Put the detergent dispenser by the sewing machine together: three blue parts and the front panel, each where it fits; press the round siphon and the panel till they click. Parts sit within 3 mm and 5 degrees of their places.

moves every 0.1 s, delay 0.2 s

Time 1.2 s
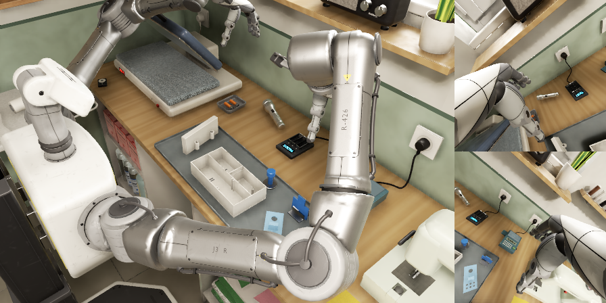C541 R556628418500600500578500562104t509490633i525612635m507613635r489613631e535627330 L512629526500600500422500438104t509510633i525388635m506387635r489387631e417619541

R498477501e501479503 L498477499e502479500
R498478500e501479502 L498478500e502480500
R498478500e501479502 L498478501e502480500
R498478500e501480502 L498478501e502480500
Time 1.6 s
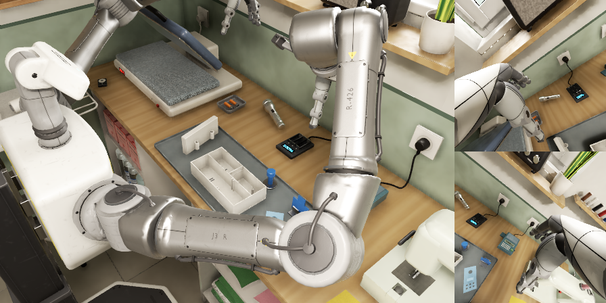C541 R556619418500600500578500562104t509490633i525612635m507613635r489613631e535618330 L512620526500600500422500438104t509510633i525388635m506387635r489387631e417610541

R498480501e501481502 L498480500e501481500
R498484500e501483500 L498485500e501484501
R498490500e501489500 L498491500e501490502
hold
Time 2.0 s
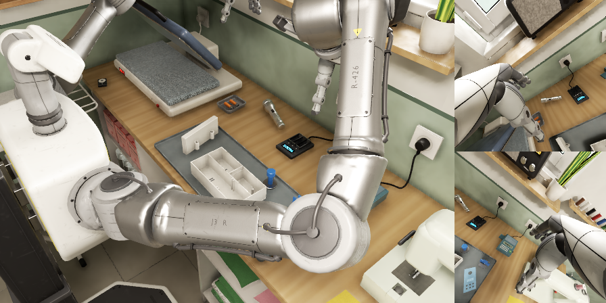C541 R556611418500600500578500562104t509490633i525612635m507613635r489613631e534609330 L512611526500600500422500438104t509510633i525388635m506387635r489387631e417601541

hold
hold
hold
hold
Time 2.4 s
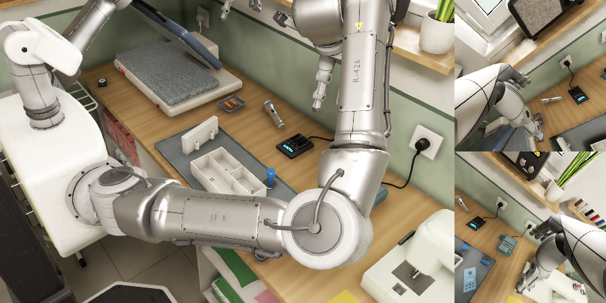C541 R556610418500600500578500562104t509490633i525612635m507613635r489613631e534606329 L512610526500600500422500438104t509510633i525388635m506387635r489387631e417599541

hold
R498499500r500491501
Rr499460495
Ri501500500r500434467
Rr500445446
Rr502474452
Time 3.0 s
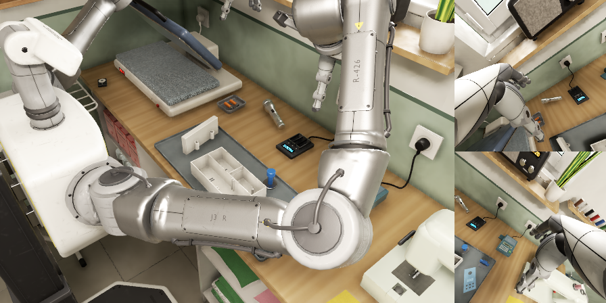C541 R556610418500600500578500562104t509490633i525612635m507613635r488598632e534606329 L512610526500600500422500438104t509510633i525388635m506387635r489387631e417598541

Rr501497473
Rr501500491
Rr500500495
R498503501t501505501i500496501m500497500
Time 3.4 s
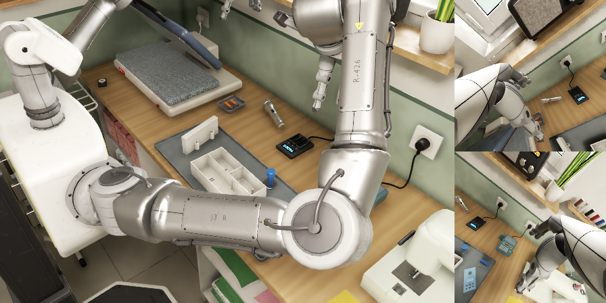C541 R556610418500600500578500562104t509490633i526612635m507613635r489543576e534606329 L512610526500600500422500438104t509510633i525388635m506387635r489387631e417598541

R498511503t501509501i500493501m500493500
R498523506t502511500i500490500m500490500
R498536509500501499500t502510500i500490500m500489500
R498546511t502509500i500491499m500489500
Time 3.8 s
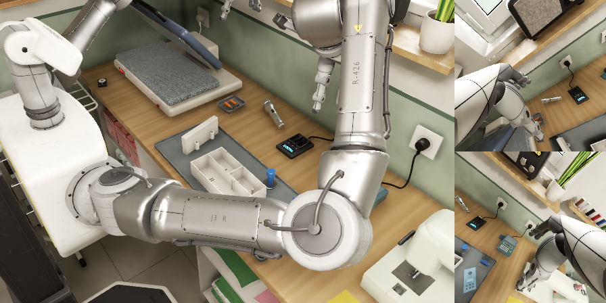C541 R556612418500600500578500562097t509495634i526608636m507609635r489543571e534607329 L512610526500600500422500438104t509510633i525388635m506387635r489387631e417598541

R498553513501500499500t502510500i500491500m500489500
R498555513t502510500i500490500m500489500
R498556513501501499500t502511500i500489500m500489500
R498556514t502510500i500489500m500490500
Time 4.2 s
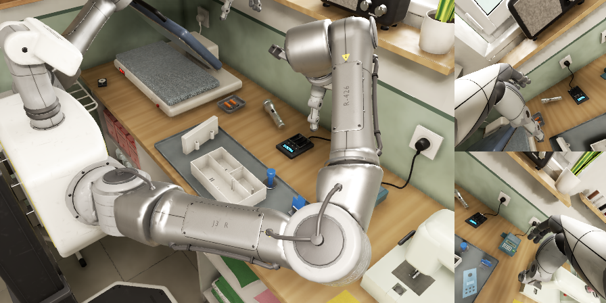C541 R556630423501600500579499562071t512508634i526595635m506595635r489543571e535612326 L512610526500600500422500438104t509510633i525388635m506387635r489387631e417598541

R498556514t502509500i500489500m500490500
R498557514501500499500t501509500i500489500m500489500
R498557514t501509500i500489500m500489500e508521508
R498556514501501499500t501509500i500494500m500495500
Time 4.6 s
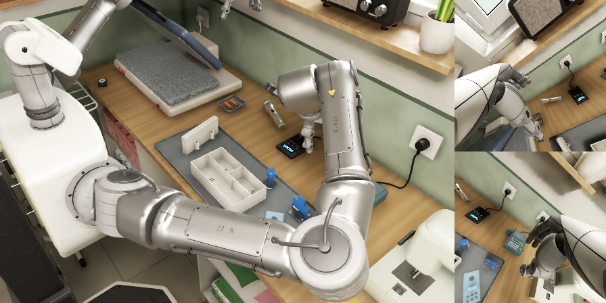C541 R556655428502600500579498561045t514520634i526581636m506582635r489543571e537620327 L512610526500600500422500438104t509510633i525388635m506387635r489387631e417598541

R498556514501501499500t500502500i500495500m500495500
R498557513501501499500t500503500
R499556513i500497499m500498499
R499551512501501499500t501512497i499494498m500495498r500500498
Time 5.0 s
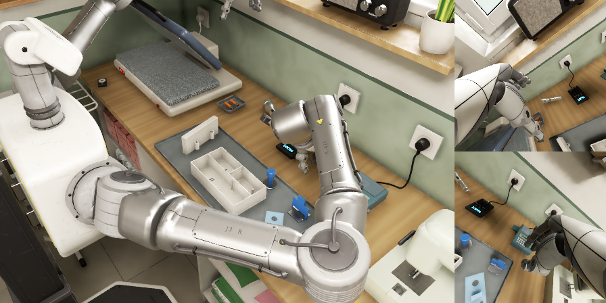C541 R556679434502600501580497560026t515530634i526571636m506572635r489543571e541630331 L512610526500600500422500438104t509510633i525388635m506387635r489387631e417598541

R498545510t500501500i500501500m500499500r500500501
R498535506t500503499i500499500m500499500r501500500
R499526503t500507498i500497499m500497499r500500498
R499516501t500498501i500501501m500501501r500500501
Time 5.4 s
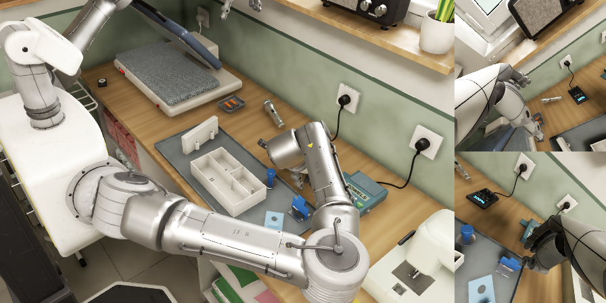C541 R556701439503600502580496559014t516536633i525566634m506567634r489543570e543641336 L512610526500600500422500438104t509510633i525388635m506387635r489387631e417598541

R499506500i500503501r500500501
hold
hold
hold
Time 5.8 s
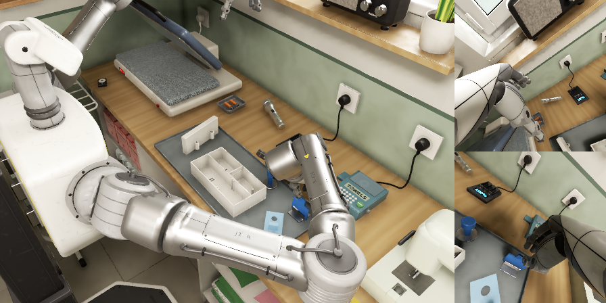C541 R556709440503600503580496559017t516535634i525568635m506568635r489543571e543646337 L512610526500600500422500438104t509510633i525388635m506387635r489387631e417598541

hold
R498498500
hold
R498498500
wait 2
R500504500
R500509500
R500513500501499499500
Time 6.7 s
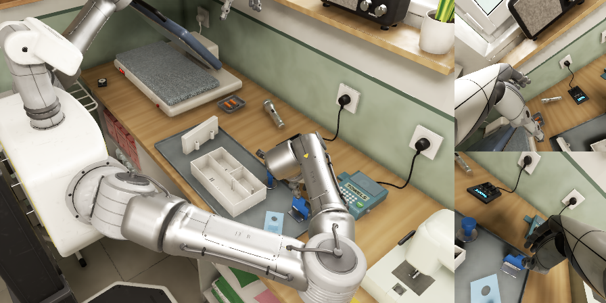C541 R556708440503600503580496559020t516533634i525569636m506569636r490543571e543646337 L512610526500600500422500438104t509510633i525388635m506387635r489387631e417598541

R499514500t500502500i500498500m500498500
R498512499500500500500t501505500i500495500m500494500
R498508500t501505500i500495500
Rt501505500i500494500m500494500
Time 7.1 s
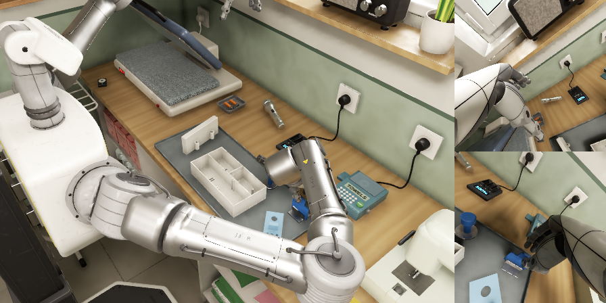C541 R557714440504600503580495560020t516533634i525569636m506569636r490543571e543648337 L512610526500600500422500438104t509510633i525388635m506387635r489387631e417598541

R499500500t501504500i500494500m500494500
Rt501504500i500494500m500494500
Rt501504500i500494499m500494499
Rt500502500i500495499
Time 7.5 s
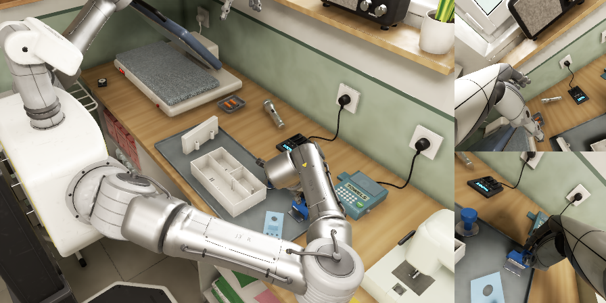C541 R556716440504600503580495560006t517539634i526562636m506561636r490543571e543650337 L512610526500600500422500438104t509510633i525388635m506387635r489387631e417598541

R499498500t500506498i499497499m500497498r500500499
R499493500t501513495i498495498m500495497r500500497
R498488500t502518493i498493497m500493496
R498485500t502517494r500500497
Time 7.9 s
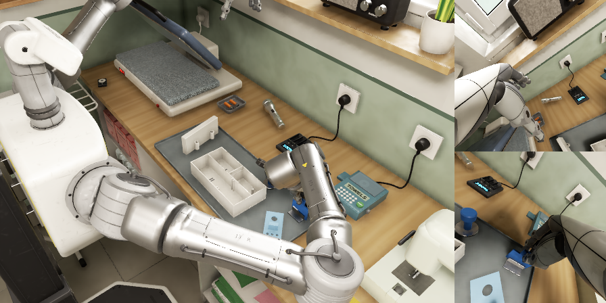C541 R556716440504600503580495560001t517540635i526557636m507557636r490543571e543650337 L512610526500600500422500438104t509510633i525388635m506387635r489387631e417598541

R498486500t501516494i498492497m499492496r500500497
R499491500t501516494r500500497
Rt501516494r500500497
Rt501516494r500501497
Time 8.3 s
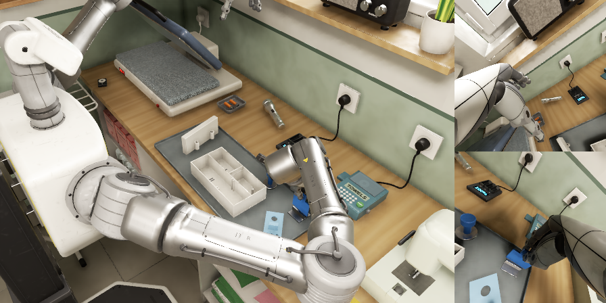C541 R556711440504600503580495560000t517542634i525557635m507557635r490544567e543647337 L512610526500600500422500438104t509510633i525388635m506387635r489387631e417598541

Rt501516494r500501497
R498497500t501516494r500501497
R498489500t501516494
R496480501500502500500t501516494r499501498
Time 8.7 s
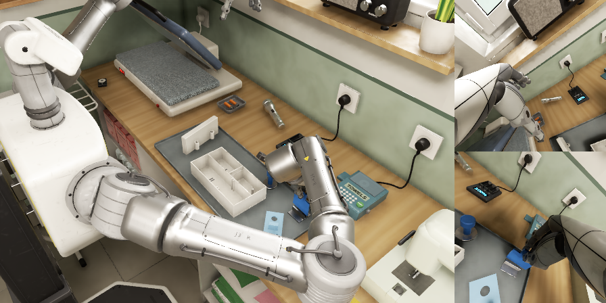C541 R557710440504600503580495560000t517542634i525558636m507557635r490544563e543647337 L512610526500600500422500438104t509510633i525388635m506387635r489387631e417598541

R486474505500510500500t501516494
R474475510499519501500t501516494r500502499
R463481515498527501500t501516494
R455490518497533502500t501516494r500501500e513510574
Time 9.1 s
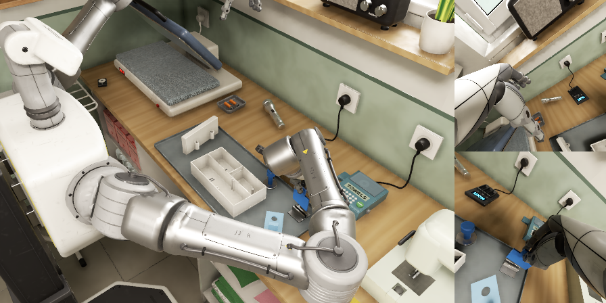C541 R554704441504600503583495555000t517542634i525558636m507557635r489545561e544644339 L512610526500600500422500438104t509510633i525388635m506387635r489387631e417598541

R451496520497536501500t501516494e509504587
R450497520496537501500t501516494e503490592
R450497519495537500500t501516494e495466595
R450497518495537500500t501516494e485451592 Le502502500
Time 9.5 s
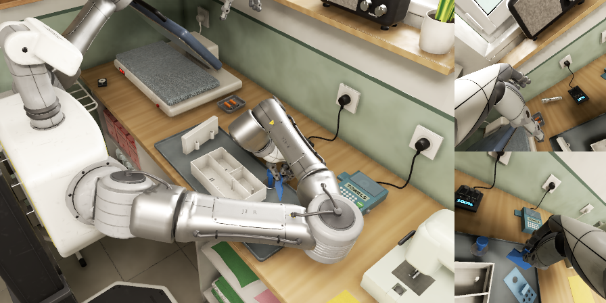C541 R538699447501600500599499514000t517542634i525558636m507557635r489547560e548646365 L512610526500600500422500437104t509510633i525388635m506387635r489387631e417598541

R452497518495537499500t501516494e476452585
R453497517495536499500t501516494e471469574
R455498516496535499500t501516494e471481561
R460501514497531499500t501516494e472486549
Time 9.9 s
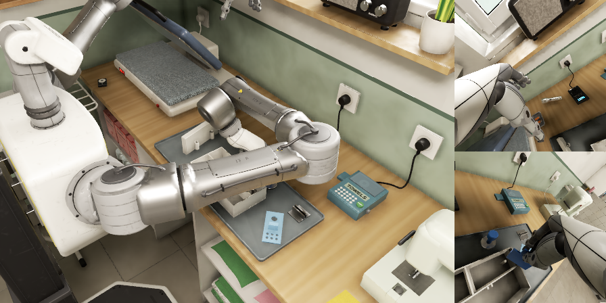C541 R518698454500600495592498462000t517542634i525558636m507557635r489547560e543630401 L511610526500600500422500438104t509510633i525388635m506387635r489387631e417598541

R472507510497522500500t501516494e478490535
R484511505498512500500t500516494e486495521
R493508501500505501500t500516494e494498508
R497503499t500516494e498499502
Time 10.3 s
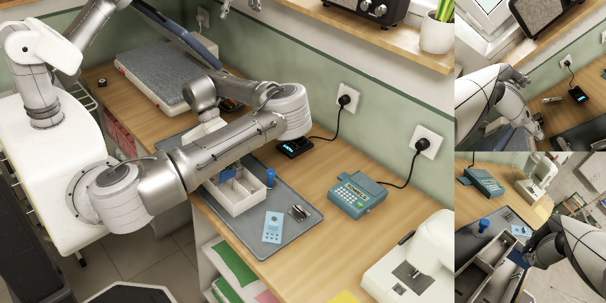C541 R502699460500600490568493427000t517542634i525558636m507557635r489547560e532623422 L511610527500600500422500438104t509510633i525388635m506387635r489387631e417598541

Rt500516494i499492497
Rt500516494
Rt500516494
Rt500516494
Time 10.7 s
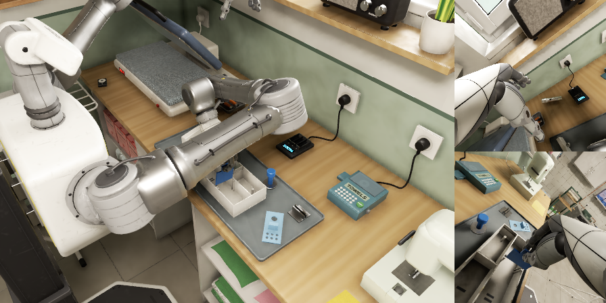C541 R500702461499600490565493424000t517542634i525558636m507557635r489547560e530622425 L511610527500600500422500438104t509510633i525388635m506387635r489387631e417599541

R500500498t500516494
Rt500516494
Rt500516494
Rt500516494
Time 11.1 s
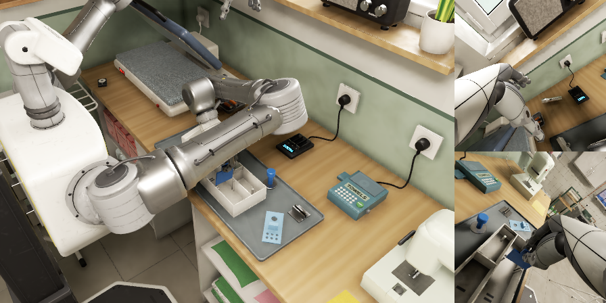C541 R500702461499599490565493424000t517542634i526558635m507557635r489547560e530622424 L511610527500600500422500438104t509510633i525388635m506387635r489387631e417599541

Rt500516494
Rt500516494
R501499498499501500500t500516494m499493497
R502500498498503501500t500516494e500498500
R502502498498503502500t500516494e498496502
R501505499t500516494
R501506500t500516494e497496503
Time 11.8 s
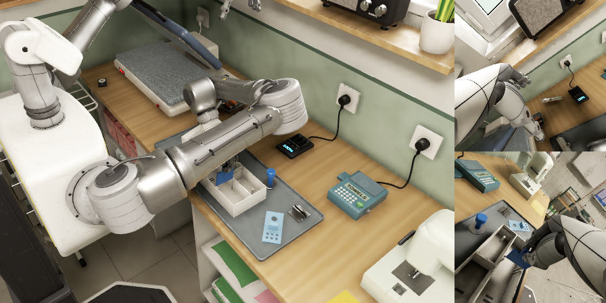C541 R500702460498599489564493423000t517542634i526558635m506557635r489547560e530622424 L511610527500600500422500438104t509510633i525388635m506387635r489387631e417598541

R503503501t500516494e496492503
R502501501502500498500t500516494e495491504
R498503497504500495500t500516494e495493505
R495506495505500494500t500516494e494493506
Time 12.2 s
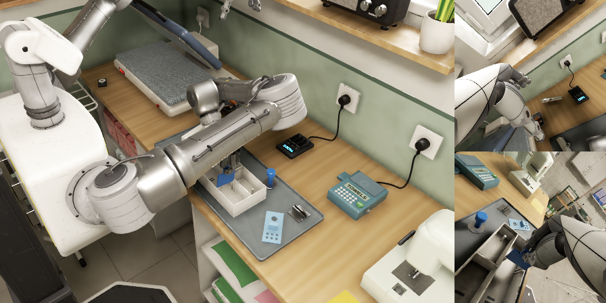C541 R501704461496599488563493422000t517542634i526558635m506557636r489547560e529620425 L511610527500600500422500438104t509510633i525388635m506387635r489387631e417599541

R495509495504500495500t500516494e493494507
R497507497502500497500t500516494e494496506
R499503499t500516494e497500504
Rt500516494
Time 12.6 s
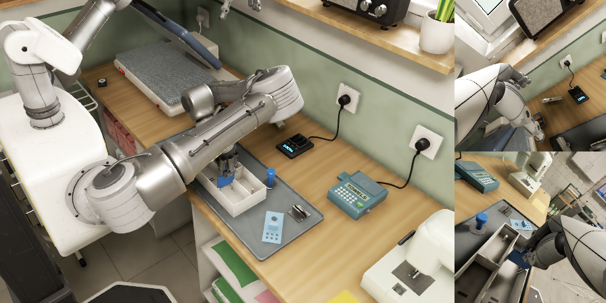C541 R500707460503600493562493422000t517542634i526558635m506557636r489547560e526616428 L511610526500600500422500438104t509510633i525388635m506387635r489387631e417599541

Rt500516494
Rt500516494
R499504498501500499500t500516494
R498512498501500498500t500516494
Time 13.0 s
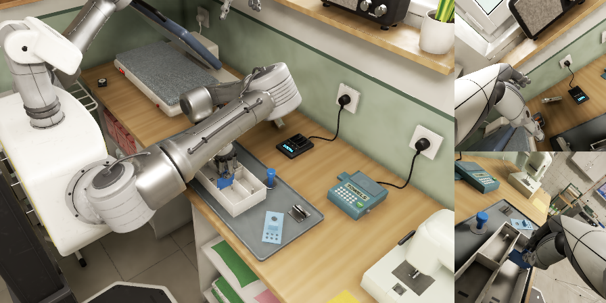C541 R500708460504600494562492422000t517542634i526558635m506557636r489547560e526616429 L511610527500600500422500438104t509510633i525388635m506387635r489387631e417598541

R498518498501500497500t500516494
R498519498501501497500t500516494
R498515498501500498500t500508497i499496498m500496498
R499508498501500499500t500501500i500501500m500499500
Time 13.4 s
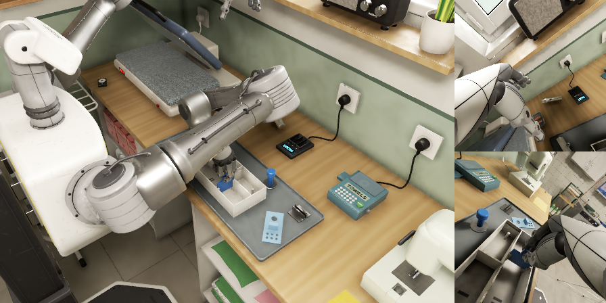C541 R500712460507600495562491422000t517542634i526557635m506557636r489547560e525619430 L511610527500600500422500438104t509510633i525388635m506387635r489387631e417598541

Rt500499500m500501500
Ri500501500
Rt500499500i500501500m500501500
Ri500501500m500501500
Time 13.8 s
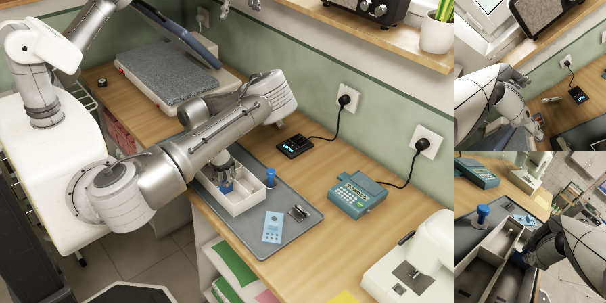C541 R500716460509600496561491422001t517540634i526559636m506558636r489547560e524622432 L511610527500600500422500438104t509510633i525388635m506387635r489387631e417598541

Rt499496500i500505500m500505500
Rt499495500i500506500m500507500r500498505
Rr500499505
Rt500499500m500503500r500499506
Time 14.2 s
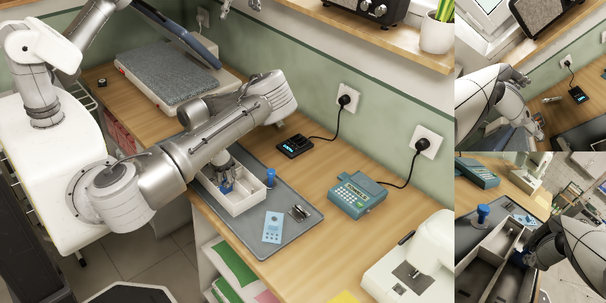C541 R500717460509600496561491422008t516538634i526562635m506561636r489547560e524622432 L511610527500600500422500438104t509510633i525388635m506387635r489387631e417598541

R499494498t500501500r500499506
R499486498
R503479496500494500500r500499504
R509476490499484501500r500499502
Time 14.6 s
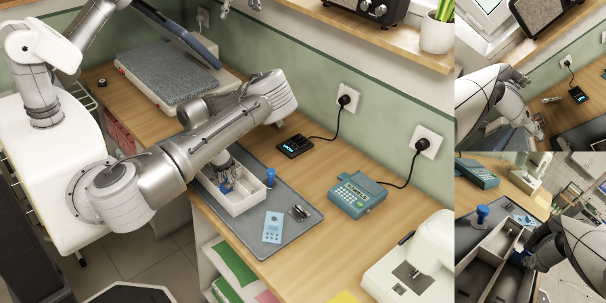C541 R499715459509600496562491422014t516536634i526565635m506565636r489545569e524621432 L511610527500600500422500438104t509510633i525388635m506387635r489387631e417598541

R514481485498474502500t499497500i500503500m500503500
R517490482498468502500t499493500i500507500m500507500
R519496481498466502500t499493500
R519498480498465502500
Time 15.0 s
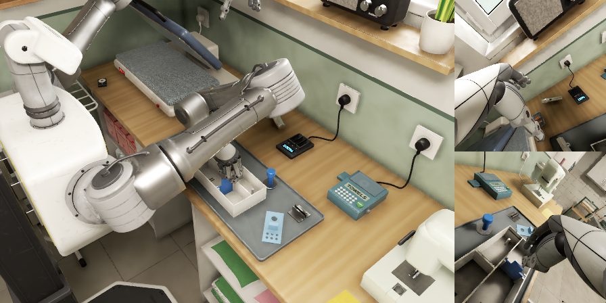C541 R504707456508600496580492441016t516534634i526567635m506567636r489543571e527612426 L511610527500600500422500438104t509510633i525388635m506387635r489387631e417598541

R519499481498465502500
R519499481499465502500e513481460
R518499480499465502500e512481456
R518498480499465502500
